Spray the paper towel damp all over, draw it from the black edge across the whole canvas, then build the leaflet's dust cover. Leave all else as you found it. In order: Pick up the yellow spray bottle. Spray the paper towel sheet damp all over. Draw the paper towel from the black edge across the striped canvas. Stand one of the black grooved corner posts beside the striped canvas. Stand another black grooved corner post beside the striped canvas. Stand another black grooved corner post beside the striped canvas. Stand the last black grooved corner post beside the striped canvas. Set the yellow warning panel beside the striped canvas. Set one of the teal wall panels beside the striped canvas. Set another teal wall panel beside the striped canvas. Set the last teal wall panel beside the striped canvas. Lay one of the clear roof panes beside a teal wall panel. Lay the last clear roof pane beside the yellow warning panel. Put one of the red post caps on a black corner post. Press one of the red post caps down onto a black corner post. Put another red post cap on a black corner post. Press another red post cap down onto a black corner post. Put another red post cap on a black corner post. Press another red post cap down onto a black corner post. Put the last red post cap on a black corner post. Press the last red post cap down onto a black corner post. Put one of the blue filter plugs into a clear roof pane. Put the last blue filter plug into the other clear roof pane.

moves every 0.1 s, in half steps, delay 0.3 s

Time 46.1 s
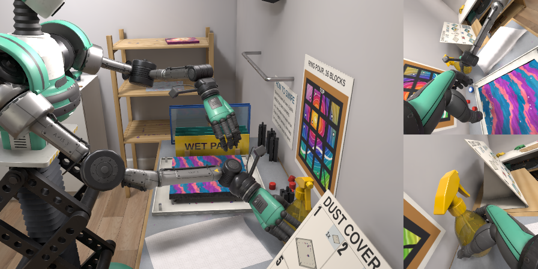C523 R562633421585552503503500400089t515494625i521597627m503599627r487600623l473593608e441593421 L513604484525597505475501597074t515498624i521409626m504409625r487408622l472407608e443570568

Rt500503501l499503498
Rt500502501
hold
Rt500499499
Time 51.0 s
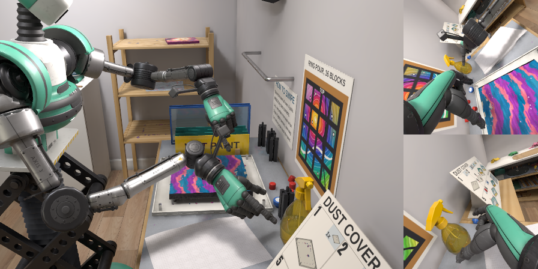C523 R538619420585552503504500400072t515488623i515606624m506543575r490540566l478539560e423610405 L513604484525597505475501597072t515512623i516394624m506456575r490460566l479461560e445574569

Re515544497 Le518532503
Re517544497 Le520530502
Re519544497 Le520530502
R500498500e521542498 Le520530500
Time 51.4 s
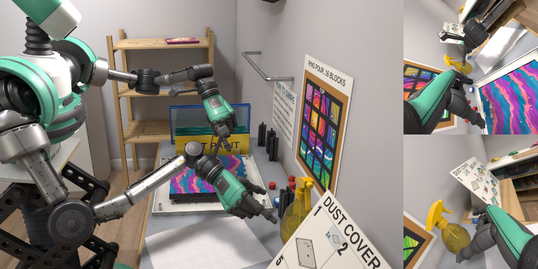C523 R538619421585552503504500400072t515488623i515606624m506543575r490540566l478539560e426618404 L513604484525597505475501597072t515512623i516394624m506456575r490460566l479461560e448580570

Re518538499 L500498498e518528499
Re518532499 Le516524499
R500500500e514528501 Le514520501
Re512522500 L498500500e510516500
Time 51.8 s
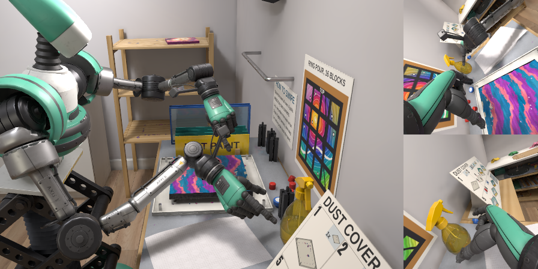C523 R538619421585552503504500400072t515488623i515606624m506543575r490540566l478539560e429625403 L513604484525597506475501597072t515512623i516394624m506456575r490460566l479461560e452585570

R500502500 L500500500e506512499
Le502506500
hold
hold
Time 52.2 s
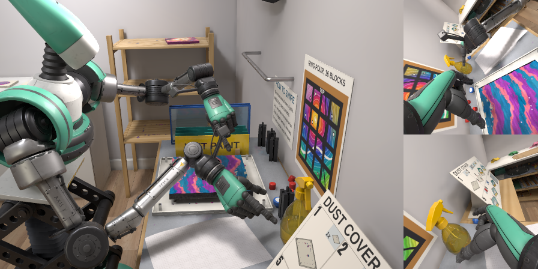C523 R538619421585552503504500400072t515488623i515606624m506543575r490540566l478539560e432632403 L513603484525597506475501597072t515512623i516394624m506456575r490460566l479461560e455589570

hold
hold
hold
R490500498495486503500t500504501i500489502 L503520474t500493502i499511502
R478496496493472507500t500510501i500483502 L506540446t500488502i499516502
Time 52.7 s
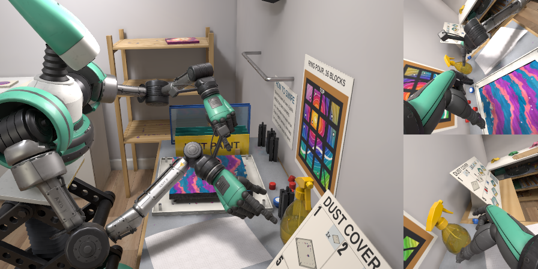C523 R538619421586552503504500400072t515488623i515606624m506543575r490540566l478539560e433632403 L513603484525597506475501597072t515512623i516394624m506456575r490460566l479461560e455590570

R469496492490458510500t500511501i500484501 L507558418t500486501i500516501
R465494493488450512500t500513500i500488500 L509566406t500490500i500511500
R462494495486446512500t500512500i500489500e449470411 L512572401i500511500
R464492497486446512500t500512500i500490500 L512570403i500512500
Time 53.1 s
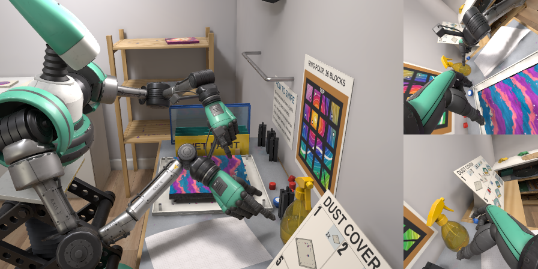C523 R535618421583555512517496401058t515495624i515592626m506543575r490540566l478539560e429632399 L514609477525597506475501597058t515505625i515407626m506456575r490460566l479461560e457591566

R464492497486444512500t500512500i500495500 L511568406t500498498i500510500
R464490497486444512500t500504500i500496500 L510562414t500492499i500505500
R464490497486446512500t501519497i502479496m500500498r500501498l501500498e459428423 L508546434t500489500i500503500
R464492497486446512500t500501500i500499500m500501500r500501500l501500500 L504530458t500489500i500501500
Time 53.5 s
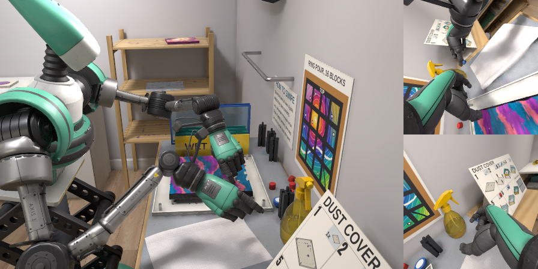C523 R527617421568564535553490416036t515510624i515579625m506543575r490540566l478539560e419627382 L516623456524597506475501597042t515496625i515422626m506456575r490460566l479461560e460596551

R465492500486446512500t500507499i500495499m500500499l501500500 L502516478t500497500i500505499m500500499
R465492502485446514500t499494501i499510501m500500501r500500501l500500501 L502510488t501488499i502516497m500500497r500500498l500499498
R465492500487444514500 L501504494t500498500i500499500m500501500r500500499l501500500
R465492500488444512500 L500502498500502500500t500492499i500503499m500501500l501500500
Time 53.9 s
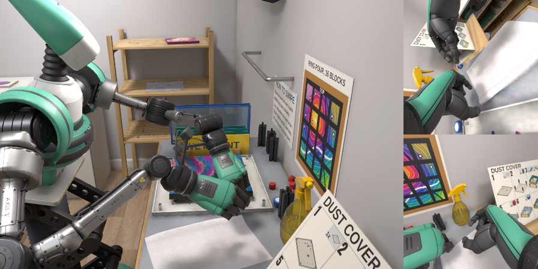C523 R518616421542575551585488449023t516520624i516571625m506544574r490541566l479539559e409609363 L517632443525597505475501597028t515484624i515426625m506456575r490460566l479461560e461599537

R467492502486446510500t500499500 Lt500502500i499491501m500500501r500500501l500500501
R467494504486446510500
R465498504487444506500 Lt500503501
R461502503487444502500 L500500500
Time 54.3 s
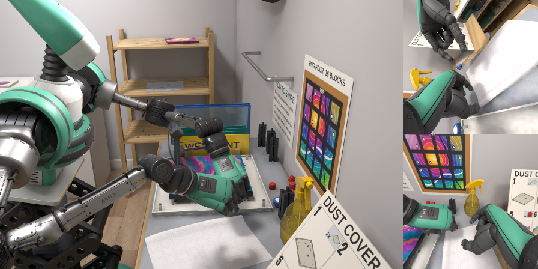C523 R510615422517582554598491482028t515517624i515576625m506543574r490541566l479539560e406596356 L517633442525597505476501597019t515478624i516431624m506457574r490460565l479461559e461599536

R460508505486444497500
R460512505487444494500
R460516505490444490500
R460518505490444488500
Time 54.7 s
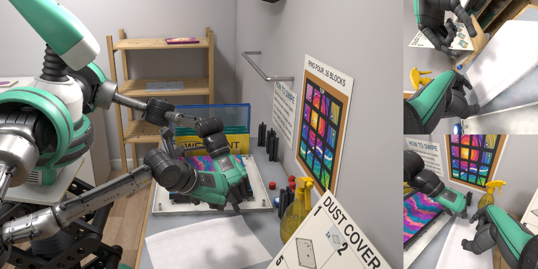C523 R501615422492589546596495527028t515517624i515576625m506543574r490541566l479539560e407589355 L518633442525597505476501597025t515481625i515426625m506457574r490460566l478461560e461599536

R458520505490444486500
R458520505491444484500
R458522507491446484500
R458522507491446484500
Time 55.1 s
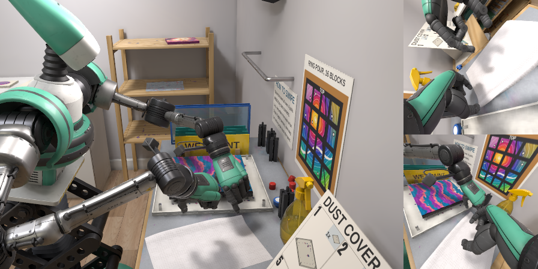C523 R492619423484593533577491563028t515517624i515576625m506543574r490541566l479539560e408593356 L518633442525597505476501597025t515481625i515426625m506457574r490460566l478461560e461599536

R458520505491446484500
R458520505491444484500
R458520505491444484500
R458520505491446484500
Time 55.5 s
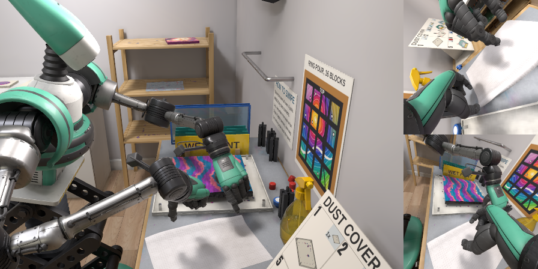C523 R484624424484597520545489588028t515517624i515576625m506543574r490541566l479539560e408597357 L518633442525597505476501597025t515481625i515426625m506457574r490460566l478461560e461599536

R457520504491446484500
R457522504491446484500
R460520505492448486500
R463518503492454488500
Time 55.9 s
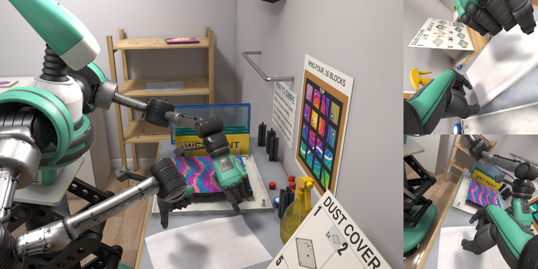C523 R475629424490599508506493600028t515517624i515576625m506543574r490541566l479539560e409598358 L518633442525597505476501597025t515481625i515426625m506457574r490460566l478461560e461599536

R473512503494466491500
R481508503497478493500
R489504502499486496500
R494504501
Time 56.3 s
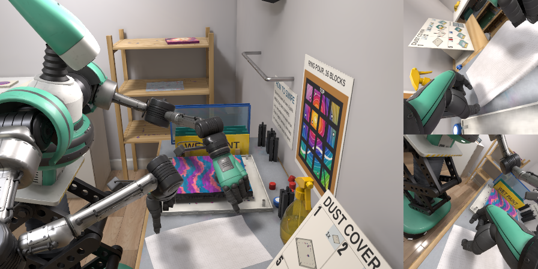C523 R468633424498600500473499596028t515517624i515576625m506543574r490541566l479539560e410598358 L518633442525597505476501597025t515481625i515426625m506457574r490460566l478461560e461599536

R496502499500496500500
hold
hold
hold
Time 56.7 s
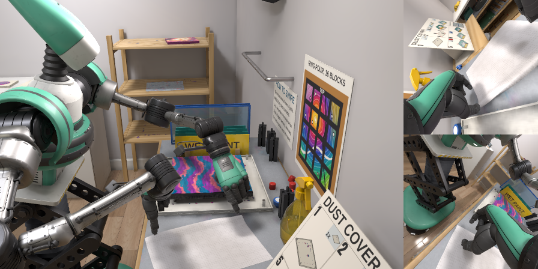C523 R467633425500600500467501594028t515517624i515576625m506543574r490541566l479539560e410598358 L518633442525597505476501597025t515481625i515426625m506457574r490460566l478461560e461599536

hold
Re501522508
Re499542518 Le503496505
Re499538518
R500498500498500500500
hold
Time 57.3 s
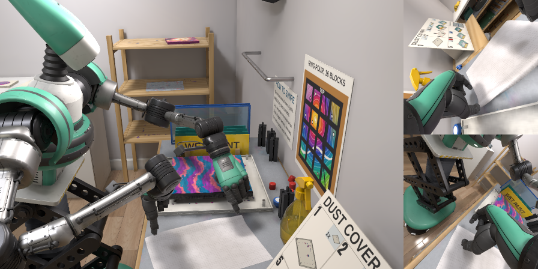C523 R466633424500600500466500594028t515517624i515576625m506543574r490541566l479539560e410603360 L517633442525597505476501597025t515481625i515426625m506457574r490460566l478461560e461599537

hold
hold
R497522506500498498500 L494522501t500498499i500502500
R494546511500494498500 L489544502500498498500
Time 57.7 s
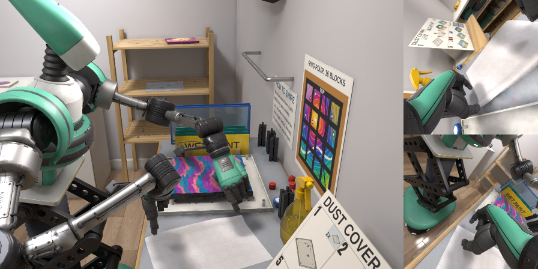C523 R466633424500600499466501594028t515517624i515576625m506543574r490541566l479539560e410605361 L517633442525597505476501597025t515481625i515426625m506457574r490460566l478461560e461598537

R492554509 L495552503t500499500
R497546504 L506544503
R500534502500498500500 L508534503
R500524502 L504522503
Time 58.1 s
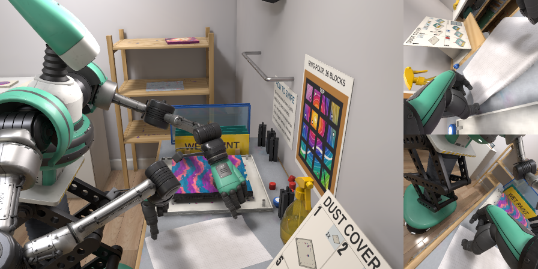C523 R466640426501600499464501593028t515517624i515576625m506543574r490541566l479539560e409606361 L516639442525597505475501597022t515479624i515427625m506457574r490460566l478461560e460600537

R498514502 L502512500
R498508500 L502508500
hold
Ri500501501
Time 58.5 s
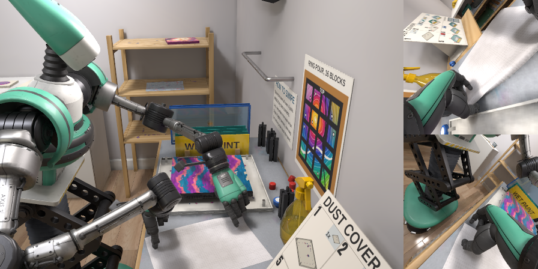C523 R466646426501600499463501593028t515517624i515576625m506543574r490541566l479539560e408608363 L518645443525597505475501597023t515480625i515427625m506457574r490460566l478461560e459603537

hold
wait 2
R500506498500500500500t501505500i500495500 Lt500495500i500504500
Rt500505500
Lt500494500i500504500
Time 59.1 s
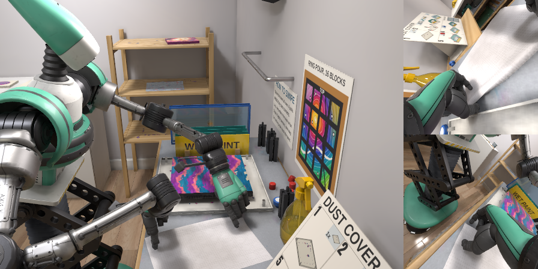C523 R465646426501600500463501593028t515517624i515576625m506543574r490541566l479539560e408608363 L518645443525597505475501597023t515480625i515427625m506457574r490460566l478461560e459603537

Rt500505500i500494500 Lt500494499i500504500
Ri500494500 Lt500493499i500504500
Ri500493500 Li500504500
R502506498t501505500i501492499 Lt500495500i499504500
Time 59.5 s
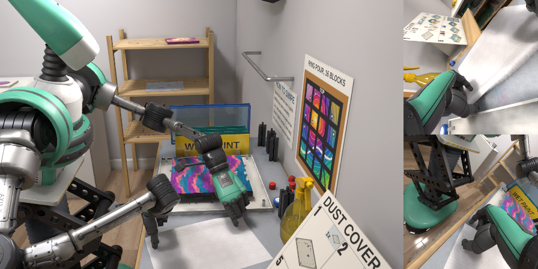C523 R465646426501600500463500593027t514518624i515575626m506543574r490541566l479539560e407608363 L518645443525597506475501597020t515479625i516431625m506457574r490460566l478461560e459603537

Rt501506500i501491499 Lt500496500i500504500
Li500505500
Rt500506500i500493500 Lt500495500i501506500
Rt500501500i500495500 Li501507500
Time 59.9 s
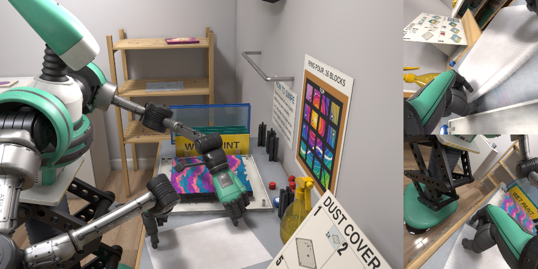C523 R465646426501600500463500593023t515520625i515572626m506543574r490541566l479539560e408608363 L518645443526597505475502597011t515472624i515435626m506457574r490460566l478461560e459604537

Ri500494500 Lt500496500i501508499
Ri500492499 Lt500496500i501509499
Lt500496500i501509499
Ri501492499 Lt500496500i501508499
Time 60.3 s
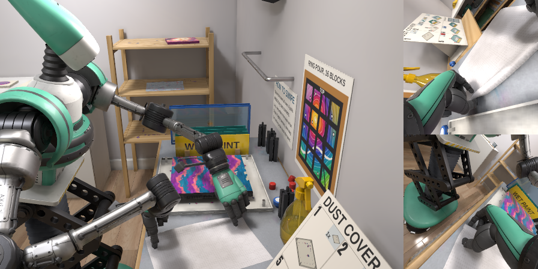C523 R465646426501600500463501593020t515520625i515568626m506543574r490541566l479539560e408608362 L518645442526597505475502597006t515468624i515437627m506457574r490460566l478461560e459604537

Ri501492499 L502506502t500495500i501509499
Ri501491499 Lt500495500i501509498
Ri501490499 Lt500495500
Ri501490499 Lt500494500i501508498
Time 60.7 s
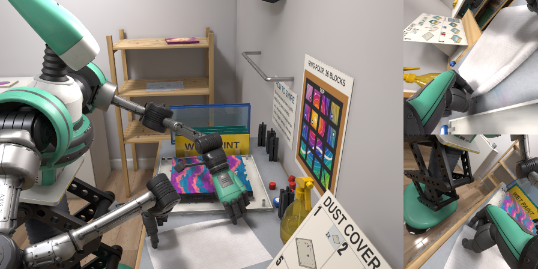C523 R465646426501600500462500593020t514519625i515565627m506543574r490541566l479539560e408608363 L518645442526597505475502597000t515462625i516443627m506457574r490460566l478461560e459604537

Ri501489499 Lt500493500
Ri502487498 Lt500496499i501505498
Ri502486497 Lt501493497i502511497r500500499l500500499
Ri502485497 Lt501487496i503517495m500500497r500500497l501500497
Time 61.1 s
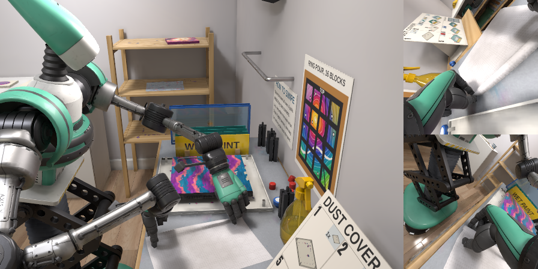C523 R465646427501600501462500593017t515521625i515563628m506543574r490541566l479539560e408609363 L518645443526597505475502597000t515459626i516445627m506457574r490460566l478461560e459604537

Rt501504499i502489497
Rt500509498i502487496m500500499r500500499l500500499 Lm500500497r500500497l501499497
Rt501512498i502491497m500500497r500500497l501500497 Lm500500497r500500497l501500498
Ri501494498 Lm500500497r500500497l500500498
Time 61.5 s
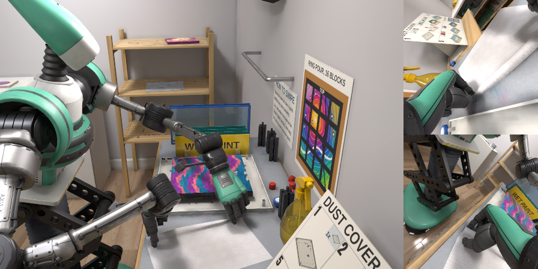C523 R465646426501600500463500593009t515523624i517550625m506543574r490541566l479539560e408608363 L518645443526597505475502597000t515459626i517446626m506456572r490460564l479461557e459603537

Rt501511499m500500497r500500497l501501497 Lm500500497r500500497l500500498
Ri500497498m500500497r500500497l501500497 Lm500500497r500500497l500500498
Rt501512498i501496498m500500497l500500498 Lm500500497l500499498
Rm500500497r500500497l500500498 Lm500500497r500499498l500499498
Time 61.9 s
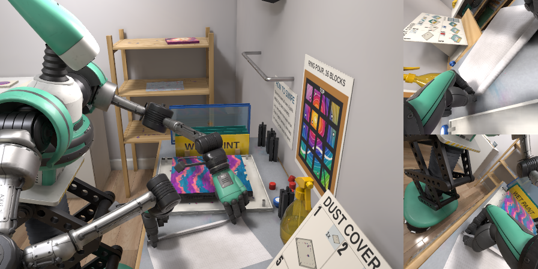C523 R466646426502600499463501593001t515526624i518542623m506543571r490540563l479540557e408608362 L518645443526597505475501597000t515459626i517446626m506456568r490460560l479460555e459603537

R500502502t501513497i501495498m500500497l500500498 L500504500t501485495i502517494l500499498
R502486498t502520495i502489495m500500497r500501497l500501498 L502488498494500499500t501479492i503523491m500499498l500499499
R505466493502502500500t502522493i502486492m500500497l500501498 L507466495486500497500t502475490i504526488r499499499l500499499
R508446489t502522493i503485492 L509446494483502495500t502478491i504524490
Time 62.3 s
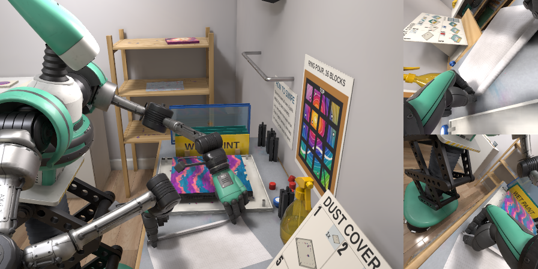C523 R466646426502600499463502593001t515527625i519542622m506544568r490540560l479540554e408608362 L518645443526597505475501597000t515459626i517446626m506456565r490459558l479459552e459603537

R510436490500504500500t502523493m500501498r500501499l500501499 L510436492485502495500t501484494i503519493m500499499r500499499
R511430494500506500500l500501499 L512430492485504495500t500487496i502517494r500499499
R511426498500508502500r499501499 L514424490484506497500
R511420504502510502500m500501499r499501499 L518418493486508497500r500499499
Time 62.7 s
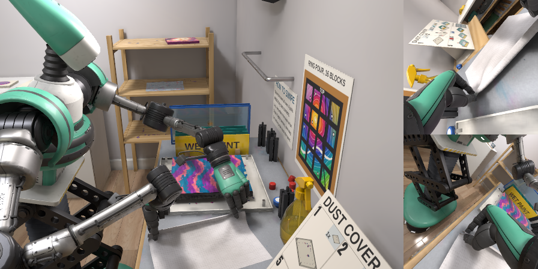C523 R467639424501600500464501593000t515529624i518543623m506544564r490541557l478541552e409606361 L519637441528596497476511596000t515458626i517445627m506455563r490458557l478458551e459603539

R512414510502514500500 L518416493488512498500
R514416523500516500500r500501499 L520418500490514498500e515462497
R514422535500516500500 L523424508494516499500
R517436554500518500500 L527434521504516501500
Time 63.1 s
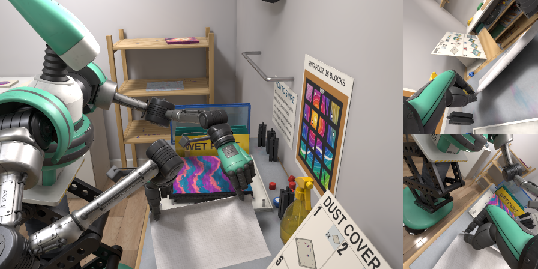C523 R470622424501600500470500595000t515530625i518543623m506545563r490542556l478542551e413603361 L522621439529594485481521596000t515459626i516445626m506455563r490457556l478458551e461600539

R518450566502518500500 L525450531512518500500
R521466575502518500500 L524464537518518501500
R520476577500518500500 L523476541520516502500
R517482572500516500500 L519480538518514501500
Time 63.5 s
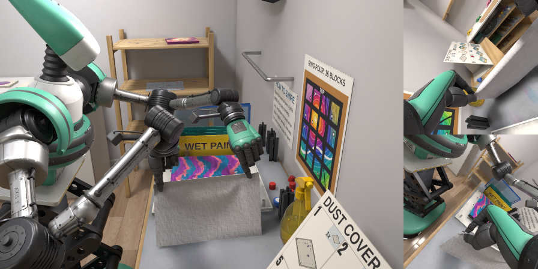C523 R473606435501600500484500599000t515530625i518544623m506545563r490543556l478542551e427601364 L528605443528594482494520598000t515459626i516445626m506455563r490457556l478458551e464589537

R513486561502514500500 L517486532514514499500
R507492538 L509492520510508500500
R503498515500504498500
hold
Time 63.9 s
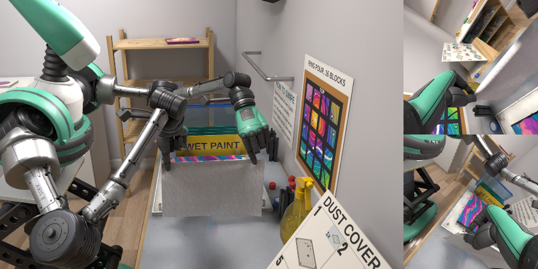C523 R477602448500600500494500600000t515530625i518544623m506545563r490543556l478542551e437602371 L532601450526596491504509600000t515459626i516445626m506455563r490457556l478458551e466582534

L500500500
hold
hold
hold
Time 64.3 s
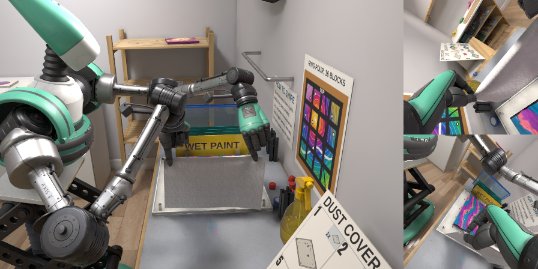C523 R478602451501600500497500600000t515530625i518544623m506545563r490543556l478542551e441602374 L533601452526596493506505600000t515459626i516445626m506455563r490457556l478458551e466580533

L500500500
hold
R500500500
L500500500
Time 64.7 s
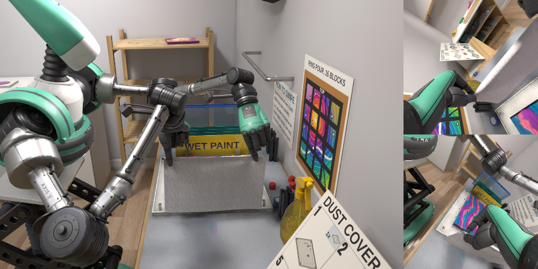C523 R478602451501600500497500600000t515530625i518544623m506545563r490543556l478542551e441602374 L533601452526596493506505600000t515459626i516445626m506455563r490457556l478458551e466580533

hold
hold
hold
hold
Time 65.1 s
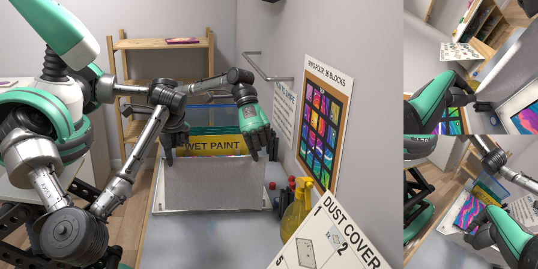C523 R478602451501600500497500600000t515530625i518544623m506545563r490543556l478542551e441602374 L533601452526596493506505600000t515459626i516445626m506455563r490457556l478458551e466580533

hold
hold
hold
hold
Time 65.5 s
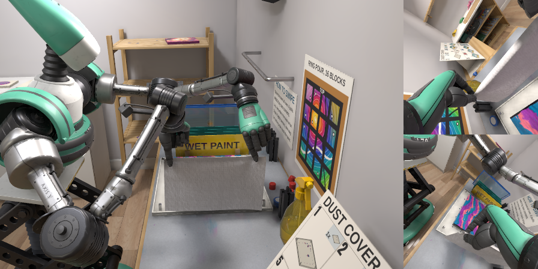C523 R478602451501600500497500600000t515530625i518544623m506545563r490543556l478542551e441602374 L533601452526596493506505600000t515459626i516445626m506455563r490457556l478458551e466580533

hold
hold
hold
hold
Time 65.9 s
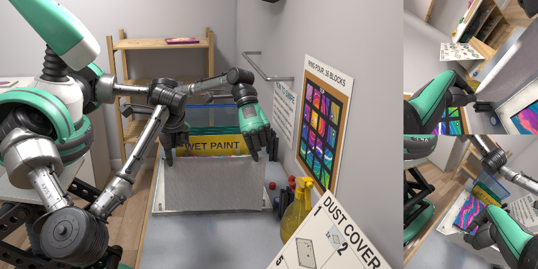C523 R478602451501600500497500600000t515530625i518544623m506545563r490543556l478542551e441602374 L533601452526596493506505600000t515459626i516445626m506455563r490457556l478458551e466580533

hold
R498502522 L498500522504502499500
R496502544 L498502542508502499500
R495502558 L498502557508500499500
R497502560 L497502558
